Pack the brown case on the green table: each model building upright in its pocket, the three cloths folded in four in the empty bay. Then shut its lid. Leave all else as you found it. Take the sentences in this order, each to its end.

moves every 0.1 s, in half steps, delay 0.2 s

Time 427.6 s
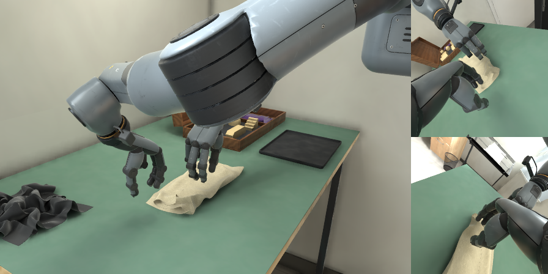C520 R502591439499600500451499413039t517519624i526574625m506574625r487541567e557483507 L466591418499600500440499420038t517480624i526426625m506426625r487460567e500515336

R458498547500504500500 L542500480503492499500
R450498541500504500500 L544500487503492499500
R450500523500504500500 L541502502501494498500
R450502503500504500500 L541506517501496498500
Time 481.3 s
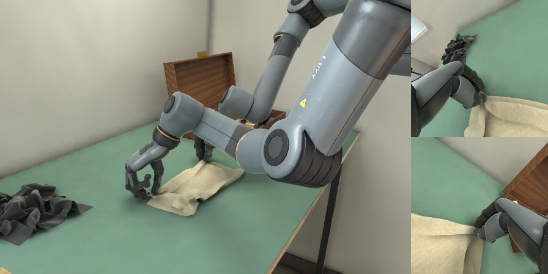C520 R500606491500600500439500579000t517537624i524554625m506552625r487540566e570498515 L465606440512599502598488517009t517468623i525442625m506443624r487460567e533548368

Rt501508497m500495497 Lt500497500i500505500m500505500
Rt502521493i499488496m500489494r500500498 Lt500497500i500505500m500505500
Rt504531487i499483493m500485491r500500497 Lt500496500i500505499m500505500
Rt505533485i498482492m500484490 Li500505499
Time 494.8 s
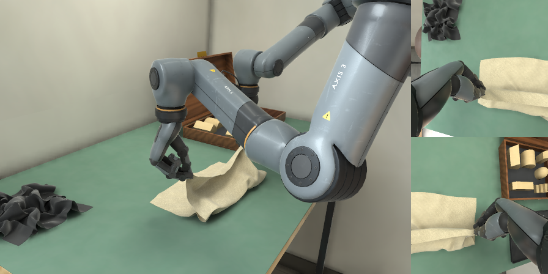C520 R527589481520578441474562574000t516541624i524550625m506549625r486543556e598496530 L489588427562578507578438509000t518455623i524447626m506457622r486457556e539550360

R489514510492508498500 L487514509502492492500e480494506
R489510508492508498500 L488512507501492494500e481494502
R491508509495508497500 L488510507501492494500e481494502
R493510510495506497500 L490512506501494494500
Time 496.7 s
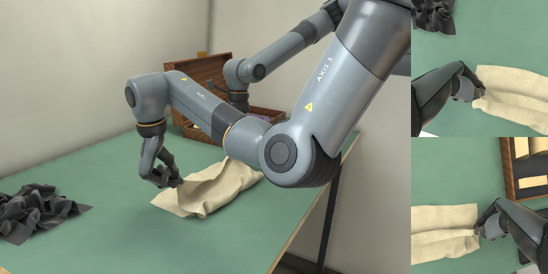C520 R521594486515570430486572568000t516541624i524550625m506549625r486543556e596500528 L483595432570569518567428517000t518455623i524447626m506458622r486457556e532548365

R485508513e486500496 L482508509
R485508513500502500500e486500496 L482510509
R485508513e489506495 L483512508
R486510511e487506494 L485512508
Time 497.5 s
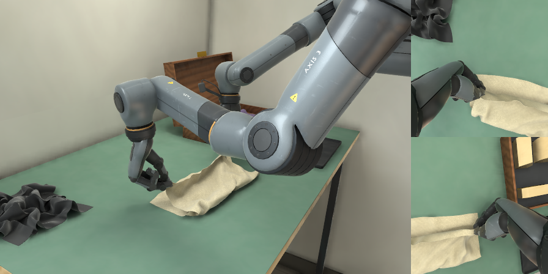C520 R515598491515569430486572568000t516541624i524550625m506549625r486543556e591502526 L476599436570569518567428517000t518455623i524447626m506458622r486457556e527545370

R496502503
L500500500
hold
hold
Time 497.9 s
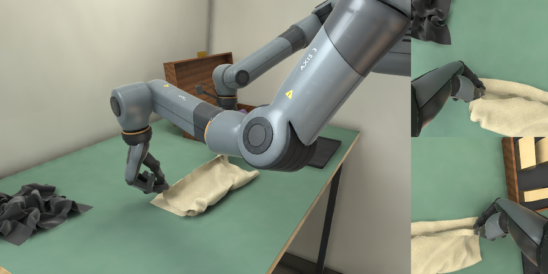C520 R514600492515569430486572568000t516541624i524550625m506549625r486543556e590503525 L474601437570569518567428517000t518455623i524447626m506458622r486457556e525545371

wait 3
R496504505 L495502502
R489506508 L489506506
R487506509 L486508507
R487506509 L486506507
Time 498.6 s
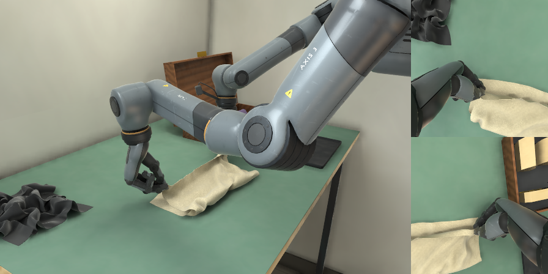C520 R513600492515569430486572568000t516541624i524550625m506549625r486543556e589503525 L473601437570570518567428517000t518455623i524447626m506458622r486457556e525545372

R493504506 L492502503
hold
L501500498
hold
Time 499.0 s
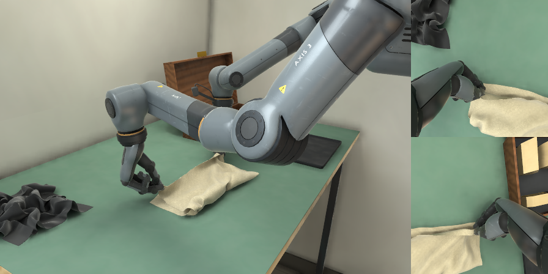C520 R511602494515569429487572568000t516541624i524550625m506549625r486543556e587504523 L471602438570569518567428517000t518455623i524447626m506458622r486457556e523543374

hold
hold
hold
hold
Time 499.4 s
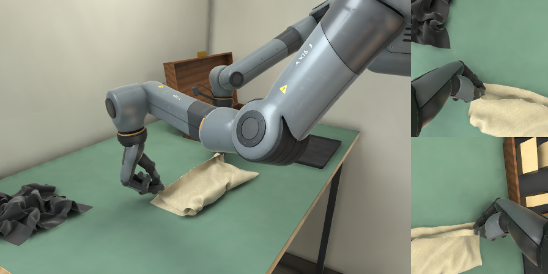C520 R511601494515569430486572568000t516541624i524550625m506549625r486543556e587504523 L471602438570569518567428517000t518455623i524447626m506458622r486457556e523543373

hold
R500498500m500485491 Li499518492
R499498502t503522490i499490495m500491493r500499502 L497498501498502499500t501483491i499514494m500502497r500500502
R499496502t502505497i500502499m500503498r500498506 L497496501t499499498i500502498m500490501r500502506
R499496502t501492500i501510501m500514500r500499506 L498496499500500500500t498513501i501492500m500481503r500501507
R499496502t501488500i501514501m500513499r500499506 L498496499t498516502i501491500m500479505r500500507
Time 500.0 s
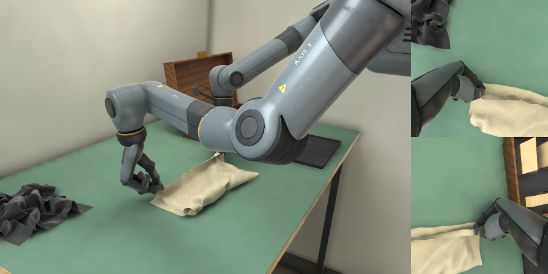C520 R511601494515569430487572568000t516541624i524551625m506550625r487542557e587504523 L471602438570569517567428517000t518454622i524446626m506458621r486458557e522543374

R499496502t500487501i501511501m500511500r500499505 Lt498517502i501490501m500480504r500501505
Rt500494500i500504499m500504500r500499504 L498498499t499508501i500496499m500492501r500501504
Lt500502500m500499500r500501502
Rm500499500 Lt501499500m500503500
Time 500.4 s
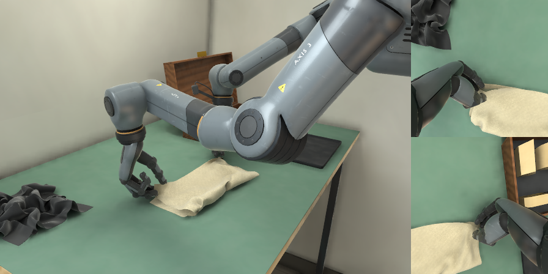C520 R511600495515569430487572568017t517531623i525564626m506563624r487540565e587504524 L470601438570569517567428517018t516470624i525436626m506435625r487459565e522543374

hold
R502500501 Lt500499500
R499500506 L494498499
R497498512 L487496499
R493494519 L480496495
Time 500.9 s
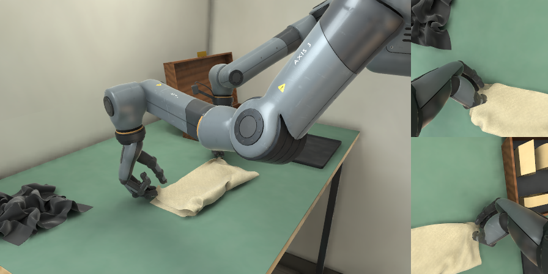C520 R511600495515569430487572568017t517530623i525563624m506563624r487540567e588504524 L470601438570569517567428517017t517470624i525437624m506437625r487460567e522543374

R491490524 L474494494
R492488523502498501500 L474490494499502502500
R493484519504496502500 L478486496500504504500
R495480511508494502500 L486482496499504506500
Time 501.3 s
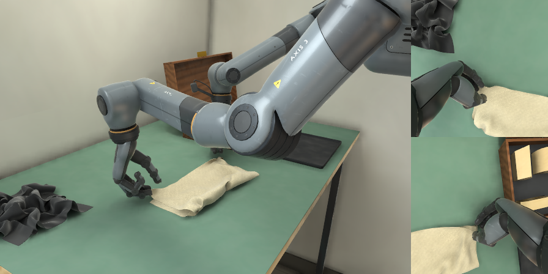C520 R510599498515569430487572568017t517530623i525563624m506563624r487540567e587503524 L466600437570569517567428517016t517470624i525437624m506437625r487460567e519541375

R494478504510494502500 L492478498498506508500
R496478500508494502500 L496478498498506510500
R498478499508492502500 L497478501498508510500
R497476501510492502500 L497478501498508510500
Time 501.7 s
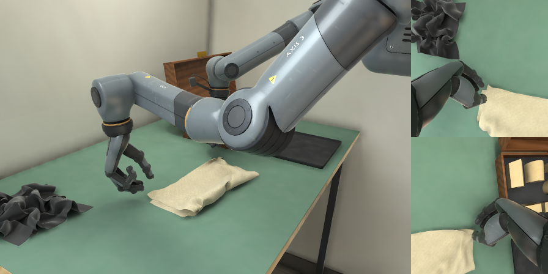C520 R508596501516573434483568571017t517530623i525563624m506563624r487540567e587501525 L463597436567572514571431515016t517470624i525437624m506437625r487460567e518540374

R496478500508494502500 L496480500498506508500
R498484499506496501500 L496484498499504506500
R498488499504496502500 L498488499500504504500
hold
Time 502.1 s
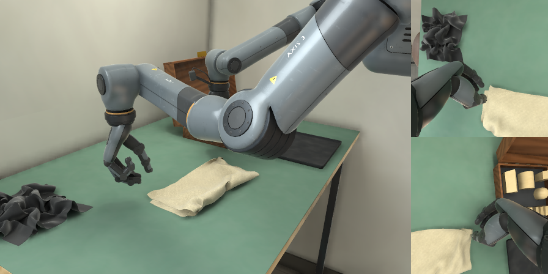C520 R507591502519577440478563574017t517530623i525563624m506563624r487540567e587498526 L462592436563577510576437512016t517470624i525437624m506437625r487460567e518540373

hold
hold
R501500498502498501500t500494500i501507500m500507500 L501498498499502502500t500505500i500495500m500495500
R500498496502496501500t500488500i501512500m500512500 L502498496501504503500t500510500i501490500m500490500
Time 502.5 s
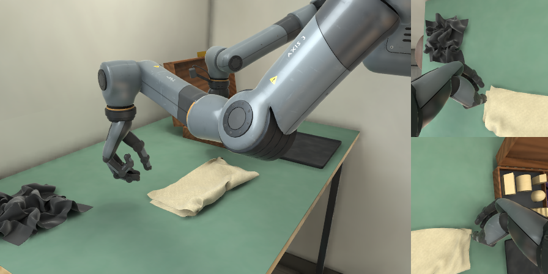C520 R507589502519579441476562575017t517530623i525563624m506563624r487540567e587497526 L461591436561579509578438511016t517470624i525437624m506437625r487460567e518540372

R500496496504492502500e497492501 L501496494501506503500
R500496496504490502500 L501496494500508504500
R500496496504490502500 L501494494500510504500
R501496494504488502500 L500494491499512506500
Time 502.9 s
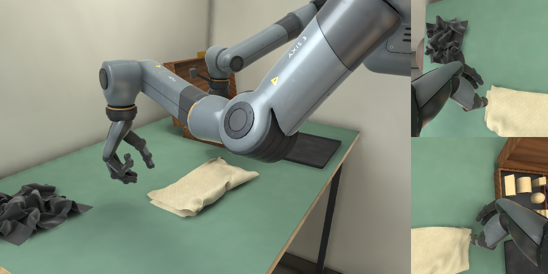C520 R507589501521580444472560575038t517520623i526574625m506574624r487540567e587496526 L461590435560580507579440508034t517478624i526428624m506428625r487460567e518541371

R499494493505486503500 L500492491501514507500
R500494491505486504500 L501492489501514507500
R501494489505484504500 L501492487501516507500
R500494491507482503500 L501490487500518509500
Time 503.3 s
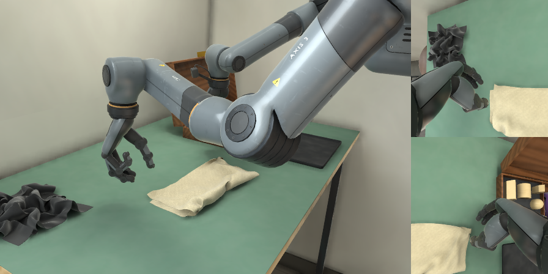C520 R507588500524582449464557574040t517518623i526575624m506575624r487540567e587496526 L461589433556583501583444500036t516480624i526427624m506427625r487460567e518541368

R498492490509480504500 L502490486502518510500
R500492487508478506500 L503490484502520510500
R500492487508476506500 L501488483501522512500
R500490487509476504500 L503488484501522512500
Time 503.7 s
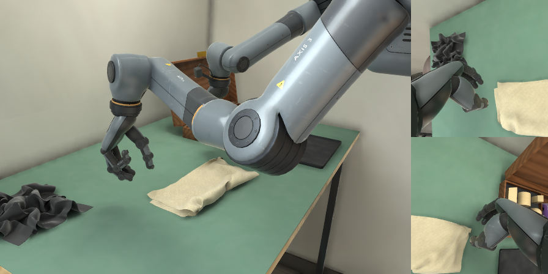C520 R507587498528586457452551571040t517518623i526575624m506575624r487540567e587495526 L461587430550586495586450488036t516480624i526427624m506427625r487460567e519542364

R500490487509476504500e499488502 L503490484502524510500
R501492485508474506500e499490502 L505492485502524510500
R498494486506474507500e499492502 L507494486505524509500
R496496485504474506500 L509498485506526505500
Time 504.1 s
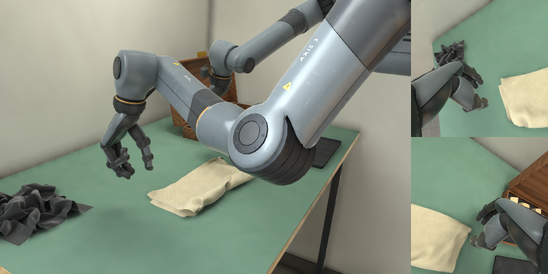C520 R507585496531590468437545564040t517518623i526575624m506575624r487540567e587493527 L462584426541590487586457473036t516480624i526427624m506427625r487460567e520542357

R497498483503474508500 L509500485506526505500e504496464
R495500482503474508500 L509500486506526505500
R496500485501474507500 L510498487506526505500
R495500482501474507500 L509500486505524504500
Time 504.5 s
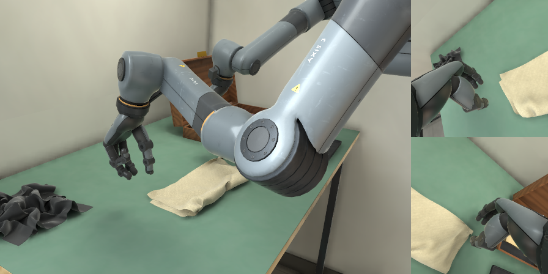C520 R507584492531592478423539551040t517518623i526575624m506575624r487540567e587492527 L463584423533593484581463455036t516480624i526427624m506427625r487460567e522541350

R497502483501474507500 L509500486505524504500
R495500482503474508500 L509500485506524505500
R495500482503476508500 L511498485506526507500
R497500483501474507500 L511500485506526507500
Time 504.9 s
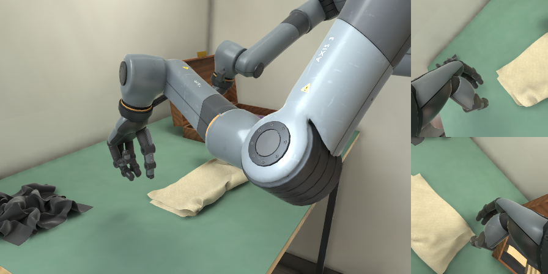C520 R506584489530594485413533535040t517518623i526575624m506575624r487540567e587492527 L465584420526595482572468438036t517480624i526427624m506427625r487460567e523540343

R497500483501474507500 L509500486506526505500
R496500485503474508500e496492500 L509500486506524505500
R495500482503474508500e494492499 L509500485505524504500
R495498482501474507500e500498500 L509500485505526504500
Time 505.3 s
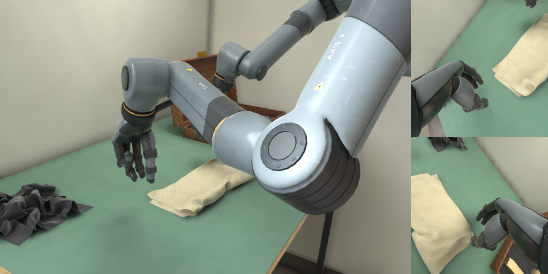C520 R505584486527596492406528518040t517518623i526575624m506575624r487540567e587493527 L467584417517597482560475424036t516480624i526427624m506427625r487460567e525539336

R497500483501474507500e500500500 L509500485506526505500
R496500485503474508500 L510500487506526505500
R494500484503474508500 L512500488505526504500
R493500481501474507500 L513502491505526503500
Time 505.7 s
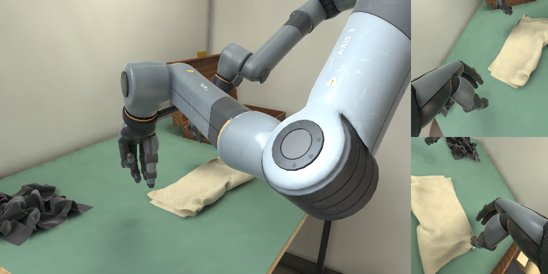C520 R504585482522598499402522499040t517518623i526575624m506575624r487540567e587492527 L469584414510598483545480413036t516480624i526427624m506427625r487460567e527536330

R491502478499474506500 L514504493506526501500
R489504477497474505500 L516506494507526499500
R487506476496474503500 L515506496505526498500
R486506473496474503500 L515504496504524500500
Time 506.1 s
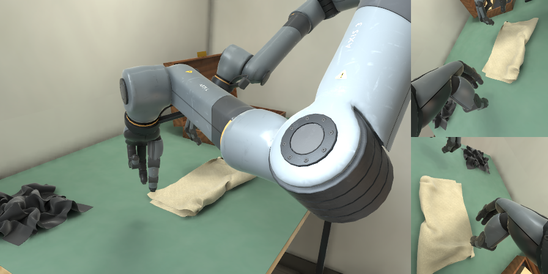C520 R501585478516599503404517480040t517518623i526575624m506575624r487540567e585492527 L471585412505599485527485405036t516480624i526427624m506427625r487460567e528534326

R486504473498474504500 L515504496506524501500
R486506473498474504500 L515504496507526499500
R486506473497472505500 L515506496505528498500
R486504473496472505500 L515506496505526498500
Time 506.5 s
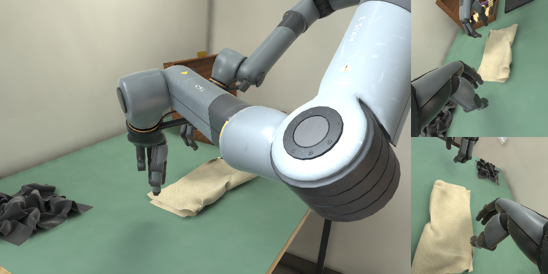C520 R499586472513599505409514460040t517518623i526575624m506575624r487540567e581491525 L475586412502599489508489401036t516480624i526427624m506427625r487460567e528532323

R485504475496474503500e466478484 L515506496505526498500
R485504475498474504500e461478479 L515504496504526500500
R486506473498474504500 L516504494506526501500
R486504473498474504500 L516504494507526499500
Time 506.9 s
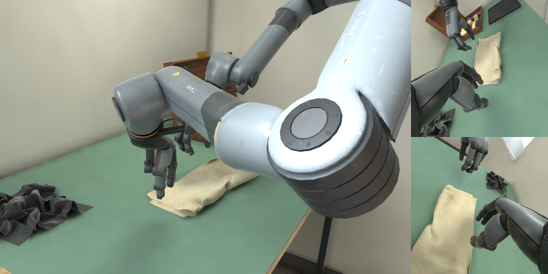C520 R495587466509599505419510442040t517518623i526575624m506575624r487540567e574488521 L478587411501600493488493401036t516480624i526427624m506427625r487460567e526530322

R486504473498474504500 L515506496505526498500
R484504473497474505500 L514504498504526500500
R480508468498476504500 L514506498504524500500
R479512464499480502500 L518506500505524498500
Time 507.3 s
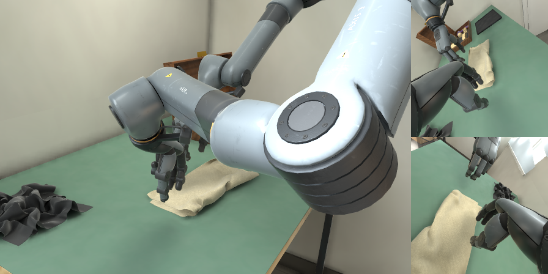C520 R492589460505600505432507427040t517518623i526575624m506575624r487540567e566484516 L481588410500600497468497405036t517480624i526427624m506427625r487460567e525528321

R476514458500486500500e473522468 L521508508503522499500
R474516457500490500500e470524461 L522512515502520501500
R474516457500492500500 L523514522500518500500
R477516460500494500500 L524514524501518498500
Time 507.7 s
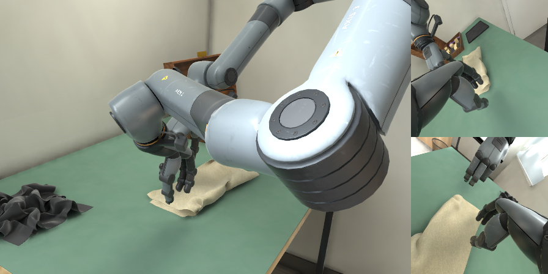C520 R488592452504600505442506418040t517518623i526575624m506575624r487540567e559487509 L485590411500600499452499412036t517480624i526427624m506427625r487460567e524528322

R478514463500494500500 L524514524501516498500
R480512468500494500500 L521512521500512500500
R484510473500494500500 L518510517500510500500
R487510476 L516508514500510500500
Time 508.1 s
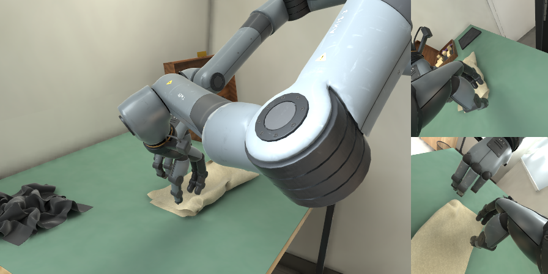C520 R482595443504600505447506415040t517518623i526575624m506575624r487540567e555493502 L490593416500600500442500419036t517480624i526427624m506427625r487460567e522530326

R489506481499498502500 L512508512500508500500
R491506487499498502500 L508506511500506500500
L506502505
R499500497
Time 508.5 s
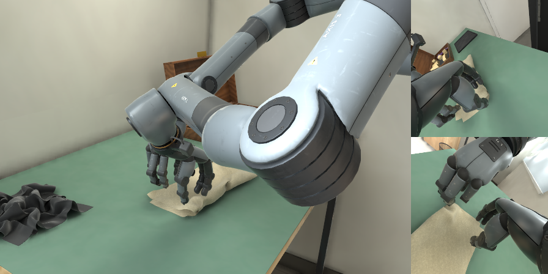C520 R480597439503600504449505414040t517518623i526575624m506575624r487540567e553497497 L493595419500600500436500423036t516480624i526427624m506427625r487460567e521531329

hold
hold
R499506497
R497514492501500498500
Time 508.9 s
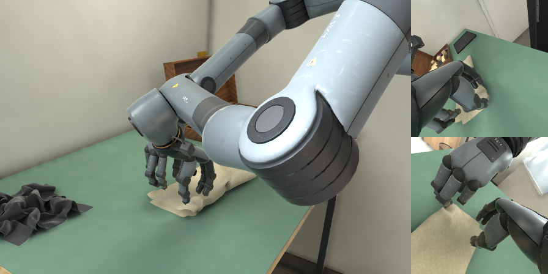C520 R479597438503600504449505414040t517518623i526575624m506575624r487540567e553498496 L494595419500600500436500423036t517480624i526427624m506427625r487460567e521531330

R497520488
R498522486
R498524490500502500500
R498524495
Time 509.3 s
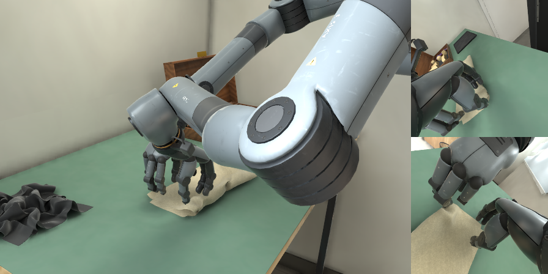C520 R479600436504600505449506414040t517518623i526575624m506575624r487540567e552501493 L494595419500600500436500423036t516480624i526427624m506427625r487460567e521531330

R501522498e499514488
R502518501e498510490
R499510502500500500500e501506494
Re499502497
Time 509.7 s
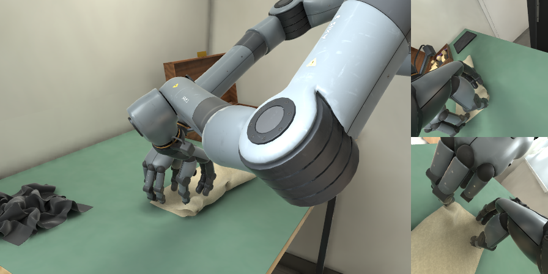C520 R478605435504600504449506414040t517518623i526575624m506575624r487540567e552505490 L494595419500600500436500423036t517480624i526427624m506427625r487460567e521532330

hold
hold
R502500501
R502504501
R500508500
